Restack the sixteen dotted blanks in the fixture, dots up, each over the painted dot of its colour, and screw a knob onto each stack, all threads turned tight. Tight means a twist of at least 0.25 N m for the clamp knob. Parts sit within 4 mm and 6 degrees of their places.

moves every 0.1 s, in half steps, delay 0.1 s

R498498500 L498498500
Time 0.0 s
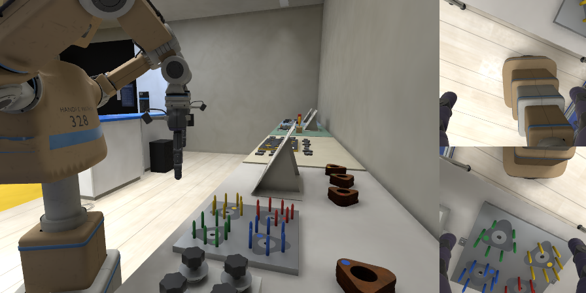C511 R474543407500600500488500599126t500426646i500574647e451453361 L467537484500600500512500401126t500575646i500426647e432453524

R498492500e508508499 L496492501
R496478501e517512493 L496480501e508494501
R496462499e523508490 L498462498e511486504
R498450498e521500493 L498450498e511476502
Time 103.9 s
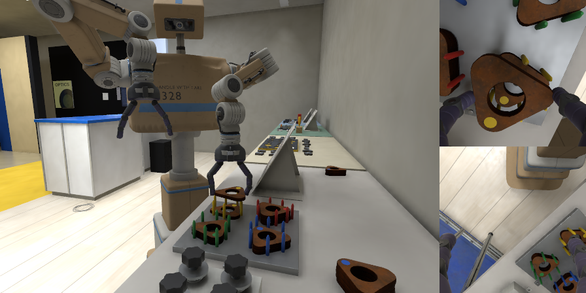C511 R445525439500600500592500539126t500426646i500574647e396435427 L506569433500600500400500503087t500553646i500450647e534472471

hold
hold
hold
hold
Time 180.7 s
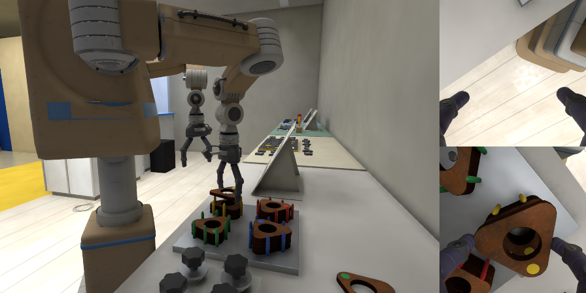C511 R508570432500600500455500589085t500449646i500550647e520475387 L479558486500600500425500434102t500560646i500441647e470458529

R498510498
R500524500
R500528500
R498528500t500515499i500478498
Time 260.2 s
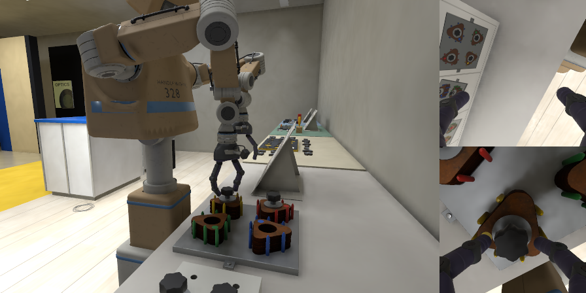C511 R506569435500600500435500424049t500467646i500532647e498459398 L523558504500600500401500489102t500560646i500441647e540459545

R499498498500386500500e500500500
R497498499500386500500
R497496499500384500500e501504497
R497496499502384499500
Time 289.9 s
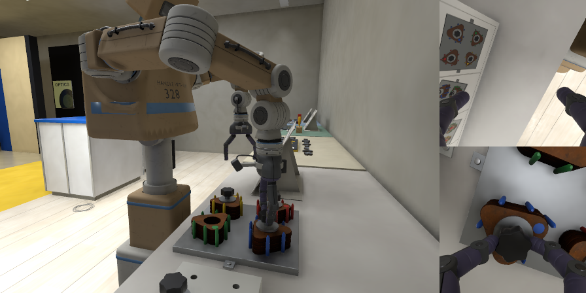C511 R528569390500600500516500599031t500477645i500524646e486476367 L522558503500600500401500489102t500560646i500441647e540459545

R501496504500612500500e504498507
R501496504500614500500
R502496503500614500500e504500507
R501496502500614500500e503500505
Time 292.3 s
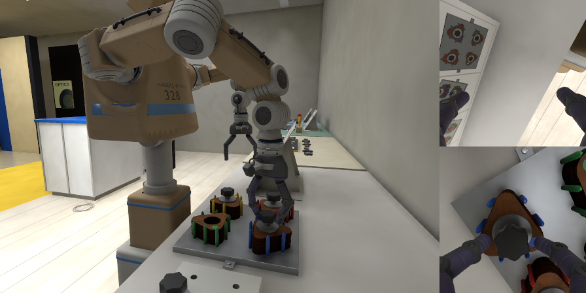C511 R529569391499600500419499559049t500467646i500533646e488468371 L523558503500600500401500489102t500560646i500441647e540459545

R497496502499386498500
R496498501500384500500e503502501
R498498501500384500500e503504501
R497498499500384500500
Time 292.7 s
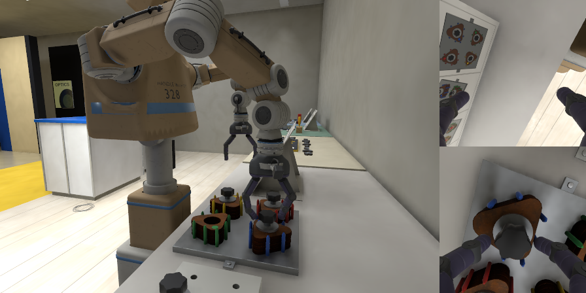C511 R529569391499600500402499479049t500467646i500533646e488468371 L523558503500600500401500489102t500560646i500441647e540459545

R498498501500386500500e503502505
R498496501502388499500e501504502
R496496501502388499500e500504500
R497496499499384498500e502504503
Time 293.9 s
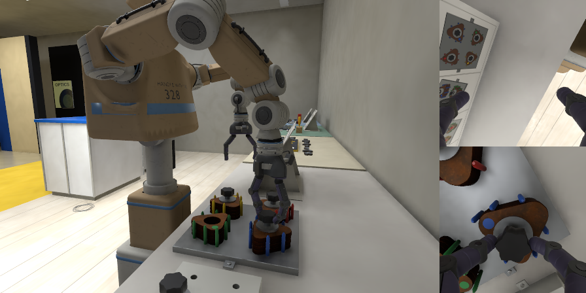C511 R529569391500600499558500419033t500475646i500525646e489464373 L523558504500600500401500489102t500560646i500441647e540459545

R497496502500510500500t500512496i500482494
R497496502500548500500t500508497i500488496
R497496502500588500500
R498496501500610500500t500509497i500485495
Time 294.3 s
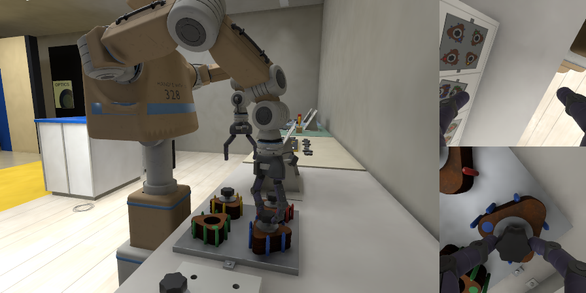C511 R529569391500600499529500404033t500475645i500525646e489465372 L523558503500600500401500489102t500560646i500441647e540459545

R498496501500614500500t500512496i500481494
R497496502500616500500t500514495i500478492
R497496502500614500500t500516495i500475491
R497496502500616500500t500518493i500472489
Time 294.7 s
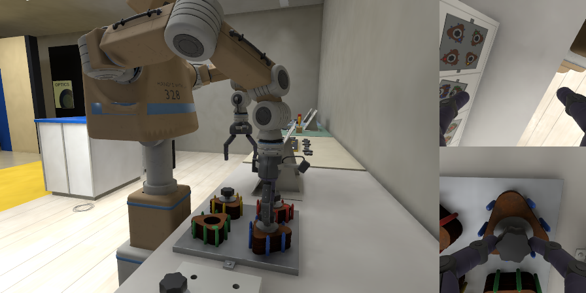C511 R529569390499600500448500415032t500476645i500525646e488470370 L523558503500600500401500489102t500560646i500441647e540459545

R495496503500614500500t500520492i500469487
R495496503500614500500
R496496505500612500500t500522491i500468486
R498496504500612500500
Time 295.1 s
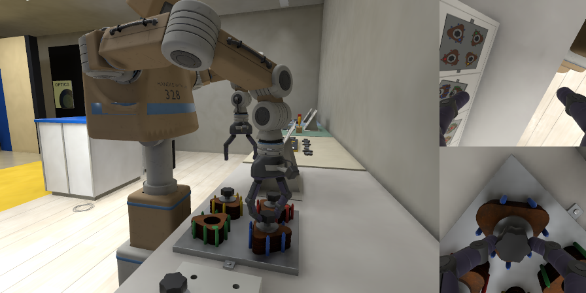C511 R529569390500600500402500481032t500476645i500524646e486475368 L523558503500600500401500489102t500560646i500441647e540459545

R498496504500616500500e502506503
R497496507500614500500
R499496506500614500500e504494507
R499496506500616500500
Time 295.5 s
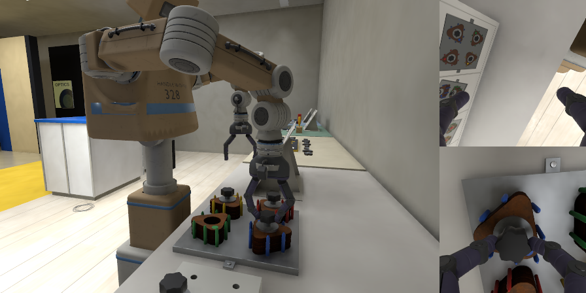C511 R529569390500600500420500560032t500476645i500524646e486476367 L522558503500600500401500489102t500560646i500441647e540459545

R499494506500614500500e503498505
R499496506500614500500
R501496504500614500500e504498507
R501494504500612500500
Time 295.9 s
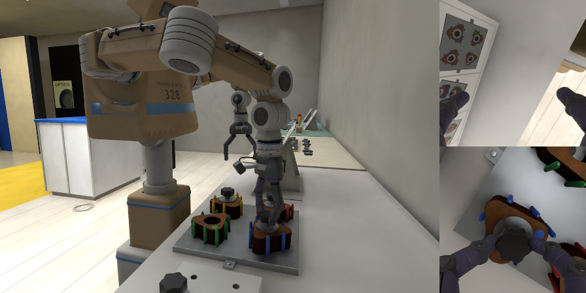C511 R528569390500600500491500600032t500476645i500524646e486476367 L523558503500600500401500489102t500560646i500441647e540459545

R501496504500614500500e503502505
R501496504500614500500e503500505
R501494504499614498500e503496505
R502494503499616498500e503500505
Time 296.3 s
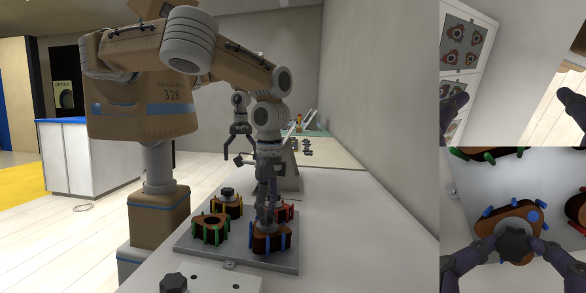C511 R528569390500600500568500573032t500476645i500524646e486477367 L523558503500600500401500489102t500560646i500441647e540459545

R501496502500614500500e504498507
R501496502500616500500e504496507
R501496502499612498500t500517494i500476491
R498494501499600498500t500506499i500491498
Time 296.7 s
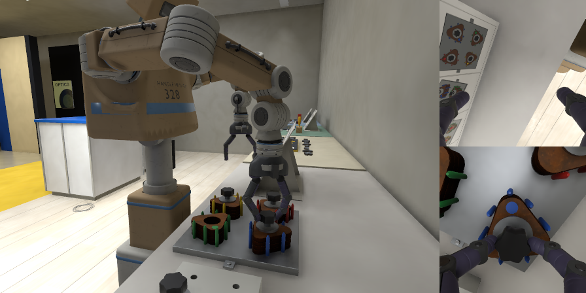C511 R529569391500600500600500499032t500476645i500524646e486477368 L523558504500600500401500489102t500560646i500441647e540459545

R498496501500580500500t500499500i500501500
R498496501500516500500t500497500i500503500e503498505
R498496501500450500500t500496500i500505500
R498496501500408500500t500494500i500507500
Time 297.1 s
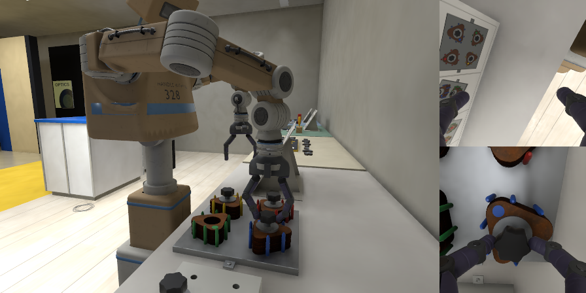C511 R529569391500600500599500484038t500472646i500527646e486477368 L523558503500600500401500489102t500560646i500441647e540459545

R497498502500394500500t500494500
R497498502500386500500t500497500e507478507
R498496501502388499500
R496496501500386500500
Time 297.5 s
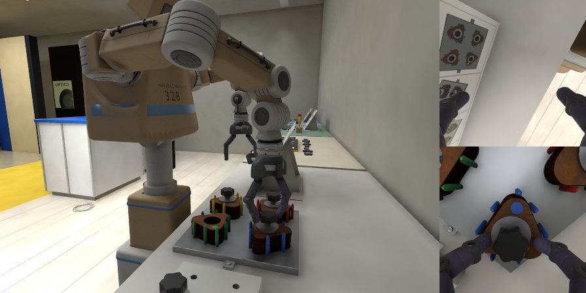C511 R529569391500600500581500559048t500467646i500532646e487473368 L523558504500600500401500489102t500560646i500441647e539460546

R497494499500384500500
R498498501500384500500e511476517
R498498501500386500500
R498496501500386500500e507490510
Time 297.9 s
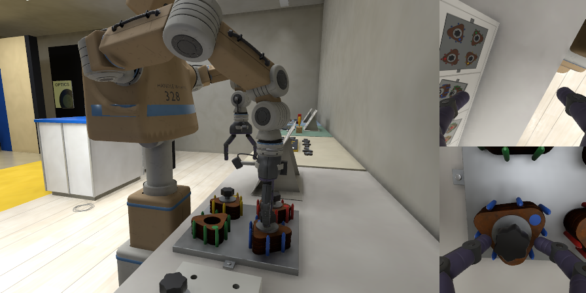C511 R529569391500600500510500600048t500467646i500533646e488468371 L523558503500600500401500489102t500560646i500441647e540459545

R496498501500384500500e502508503
R497496499502384499500
R497498502500386500500e504502502
R497498502499386498500
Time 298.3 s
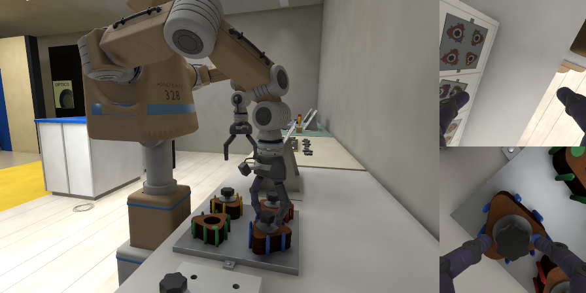C511 R529569391499600501432499573048t500467646i500533646e488468371 L523558503500600500401500489102t500560646i500441647e540459545

R498498501499386498500e504502507
R498496501500386500500e503508505
R497496502500386500500
R496496501500386500500e503502505
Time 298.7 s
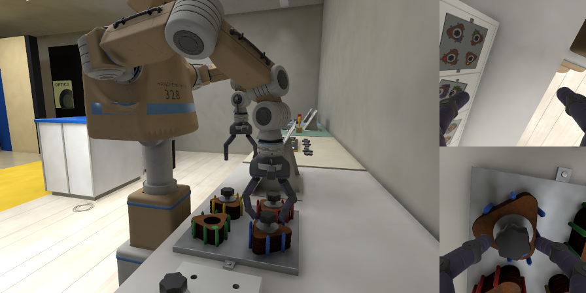C511 R529569391499600500400499498048t500467646i500533646e488468371 L523558503500600500401500489102t500560646i500441647e540459545

R498496501500386500500e502506499
R498498501502386499500
R498498501502386499500e502504503
R497496499499386498500
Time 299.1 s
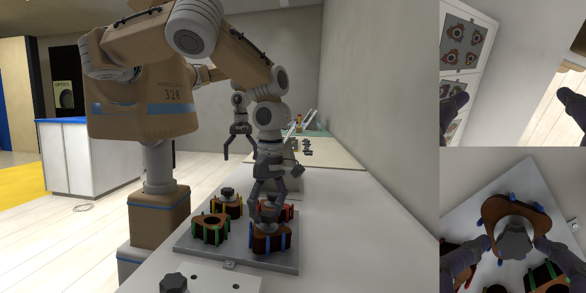C511 R529569391499600500434500425048t500467646i500533646e488468371 L523558503500600500401500489102t500560646i500441647e540459545

R496498501499386498500e502502503
R497498502500384500500e503504505
R498498501500384500500t500505500i500495500
R498496501500386500500t500511500i500489500e504494507
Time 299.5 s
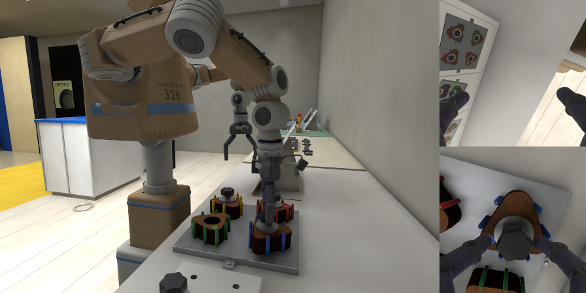C511 R529569391500600500512500401047t500468646i500532646e488467371 L523558503500600500401500489102t500560646i500441647e540459545

R498496501500394500500t500511500i500489500
R497498499500432500500t500510500i500489500
R497498502500474500500t500503499i500493498
Rt500512495i500481493
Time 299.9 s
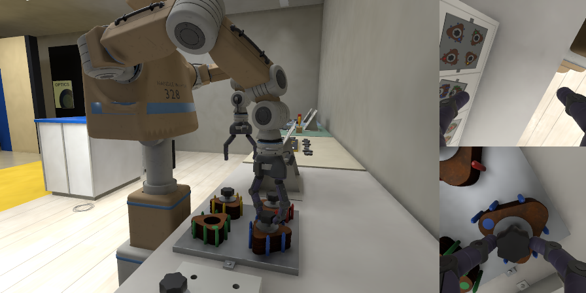C511 R529569391500600499559500419034t500475647i500526647e489466372 L522558504500600500401500489102t500560646i500441647e540459545

Rt500520491i500469486
Rt500521491i500469486
Rt500523491i500467486
hold
hold
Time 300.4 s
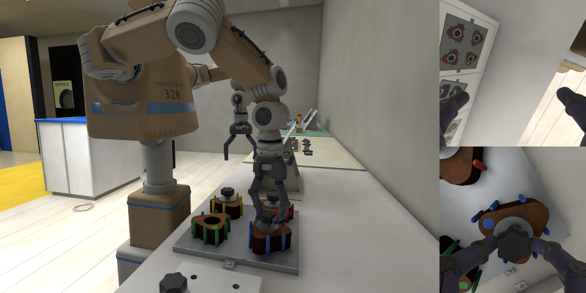C511 R529569391500600499559500419032t500477645i500525646e489466372 L523558503500600500401500489102t500560646i500441647e540459545

hold
R497496502500546500500
R497496502500592500500
R497496502500612500500
R497498502500614500500
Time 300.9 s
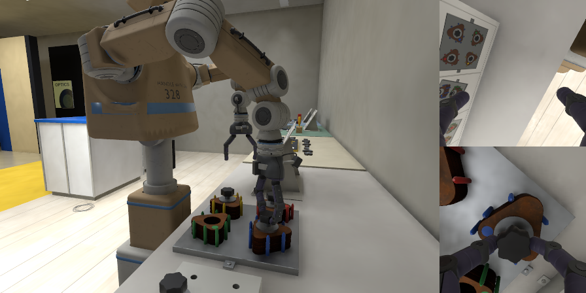C511 R529569391500600500510500401032t500477645i500525646e488469371 L523558503500600500401500489102t500560646i500441647e540459545

R497498502500616500500
R495496503500616500500
R495496503500614500500
R495498503500614500500
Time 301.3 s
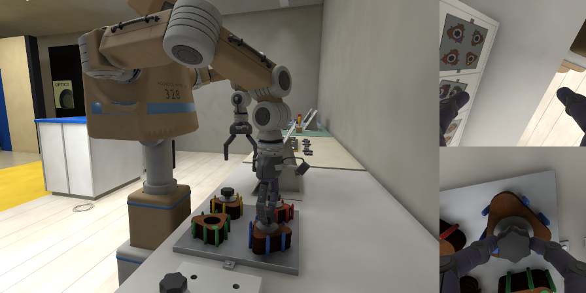C511 R529569390500600500433500426031t500477645i500525646e487474369 L523558503500600500401500489102t500560646i500441647e540459545

R496498505500614500500
R496496505500614500500e501514502
R496496505500616500500e505504504
R496496505500614500500e502504503
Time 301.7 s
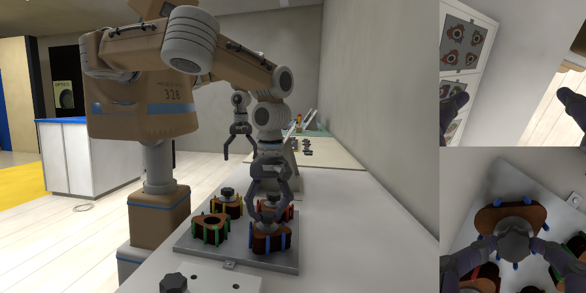C511 R529569390500600500400500500031t500477645i500525646e486476368 L523558503500600500401500489102t500560646i500441647e540459545

R497496507500616500500e503502505
R497498507500616500500e504500507
R497496507500614500500e504498507
R498496508502614499500e502498503
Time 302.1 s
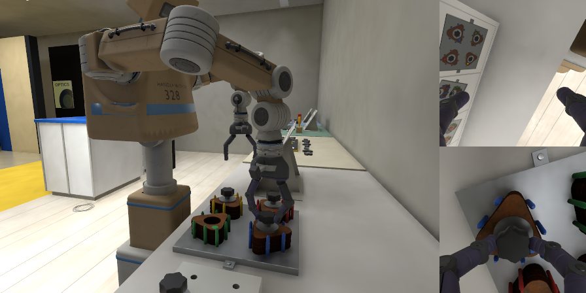C511 R529569390500600500433500575031t500476645i500525646e486476368 L522558503500600500401500489102t500560646i500441647e540459545

R500498507502616499500
R500496507500616500500e504504507
R500496507500616500500e504502507
R502498506500614500500e502502506
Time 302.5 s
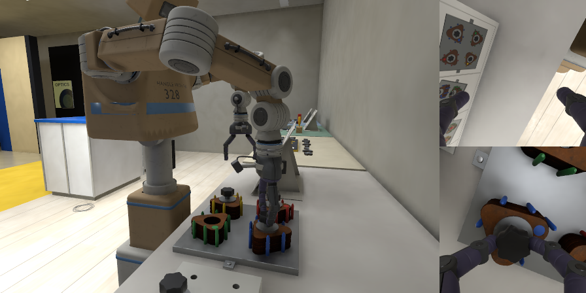C511 R528569390500600500511500599031t500476645i500524646e486477367 L522558503500600500401500489102t500560646i500441647e540459545

R501496504502614499500e504502502
R501496504502616499500e505494504
R501498504500616500500
R501498504500614500500e503504505
